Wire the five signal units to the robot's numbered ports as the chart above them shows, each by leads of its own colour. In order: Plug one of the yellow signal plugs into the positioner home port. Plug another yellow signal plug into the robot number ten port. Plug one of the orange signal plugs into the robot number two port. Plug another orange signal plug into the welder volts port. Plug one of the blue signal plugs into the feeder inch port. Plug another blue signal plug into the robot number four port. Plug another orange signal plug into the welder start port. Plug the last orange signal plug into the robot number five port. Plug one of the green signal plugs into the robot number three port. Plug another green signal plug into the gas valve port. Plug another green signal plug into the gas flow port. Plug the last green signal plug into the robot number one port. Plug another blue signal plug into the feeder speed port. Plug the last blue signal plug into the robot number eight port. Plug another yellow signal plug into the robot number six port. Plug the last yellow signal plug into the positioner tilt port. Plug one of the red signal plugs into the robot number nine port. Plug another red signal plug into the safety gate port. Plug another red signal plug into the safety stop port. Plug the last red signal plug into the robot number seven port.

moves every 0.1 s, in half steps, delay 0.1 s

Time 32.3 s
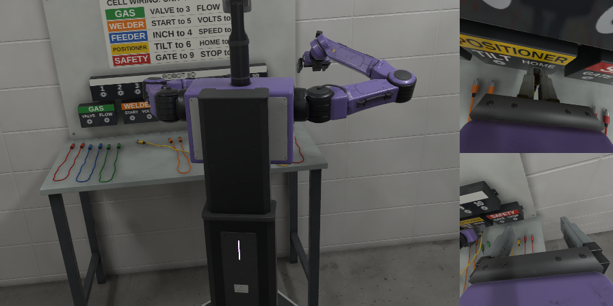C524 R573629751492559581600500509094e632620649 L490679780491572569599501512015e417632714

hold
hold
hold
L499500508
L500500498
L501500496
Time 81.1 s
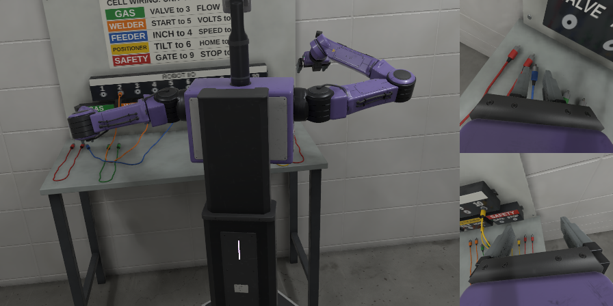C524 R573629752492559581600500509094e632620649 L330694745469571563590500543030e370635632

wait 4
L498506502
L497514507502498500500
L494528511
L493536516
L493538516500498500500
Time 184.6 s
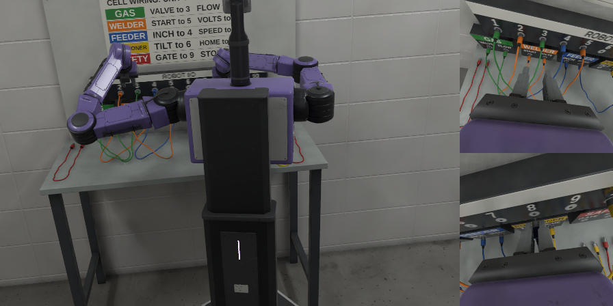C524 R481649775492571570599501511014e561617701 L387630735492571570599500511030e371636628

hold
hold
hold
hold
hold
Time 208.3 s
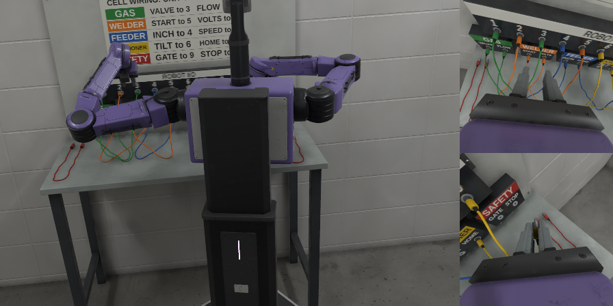C524 R536653749535571562587500451014e598614691 L388630735493571570600500510030e371633626

R419470482500476500500
R406478485500472500500
R390488486500466500500
R374494487500462500500
R361498487500458502500
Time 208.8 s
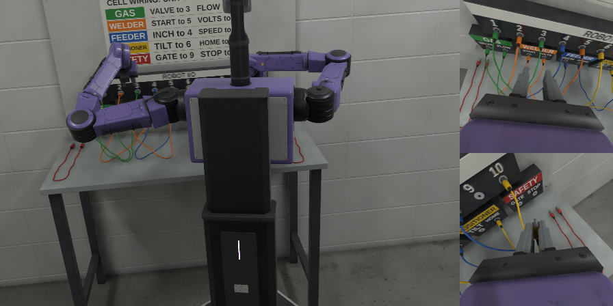C524 R518648746523571567595500467014e590611695 L388630735493571570600500510030e371633626

R355500488500458502500
R364504488500460502500
R377506492500464502500
R392514499500468500500
R406520507500472502500e447538512
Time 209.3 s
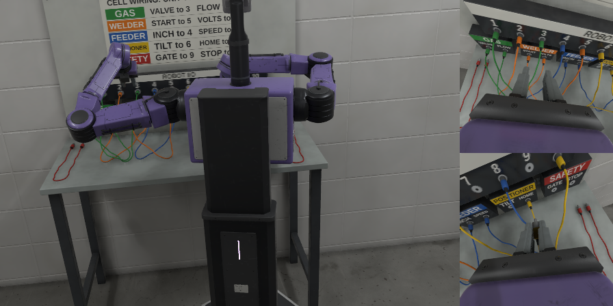C524 R490648744504571571600500495014e572614700 L387630735493571570600500510030e371633626

R421528514500476502500
R435532520500480502500
R448540528500484500500
R459548534500488500500
R471560544
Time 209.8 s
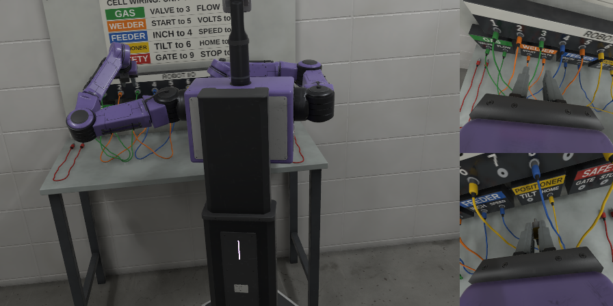C524 R476655748494571570600500509014e563621701 L388630735493571570600500510030e371633626

R481570554
R488584565
R492592577
R492590589
R493580595
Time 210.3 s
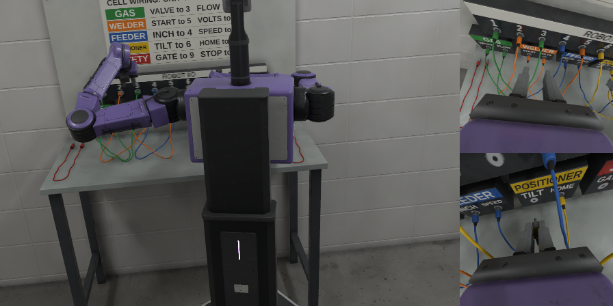C524 R473670761493571570599500510014e558632701 L388630735493571570600500510030e371633626

R493562585
R496544568
R500526543
hold
hold
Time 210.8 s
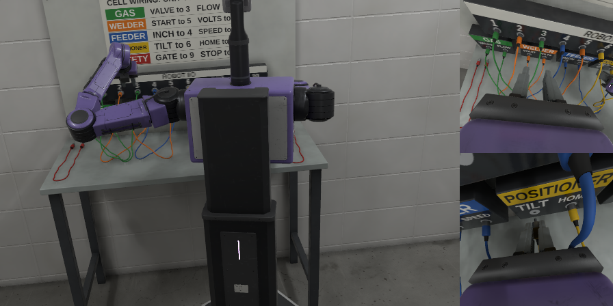C524 R472679773493571570599500510014e552637700 L387630735493571570600500510030e371633626

hold
hold
R500500502
hold
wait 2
R500500500500498500500
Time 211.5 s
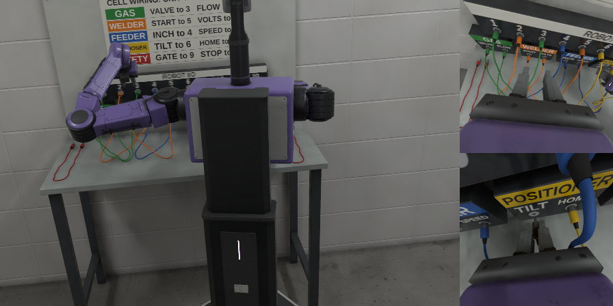C524 R472679774493571570599500510014e552638700 L388630735493571570600500510030e371633626

hold
R499500506
R498500513498498500500
R497500519
R497500519
R498500521
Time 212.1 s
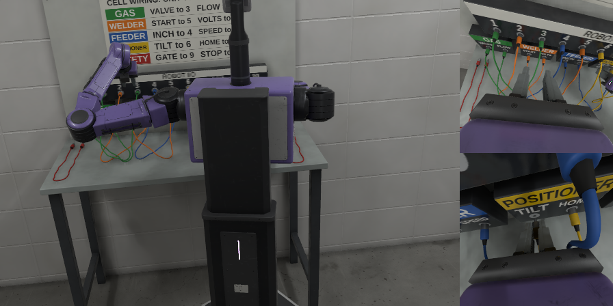C524 R472679776492571570599500511014e551638699 L388630735493571570600500510030e371633626

R498500523
R499500527
R499502529
R498502525
hold
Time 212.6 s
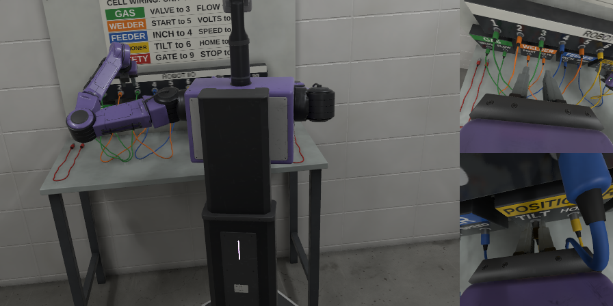C524 R471679778492572569599500511014e548638699 L388630734493571570600500510030e371633626

R501502506
R502502498
R501500496
hold
hold
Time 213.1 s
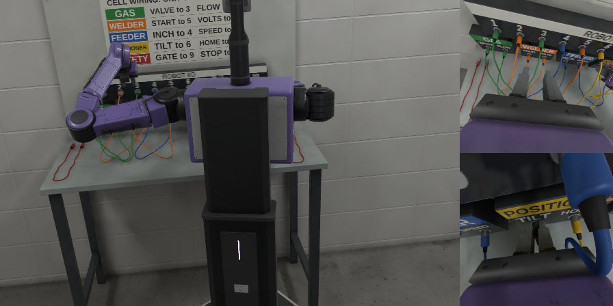C524 R471679779492571570599500512014e549638699 L387630735493571570600500510030e371633626

hold
hold
hold
R501500496500500500515
hold
hold
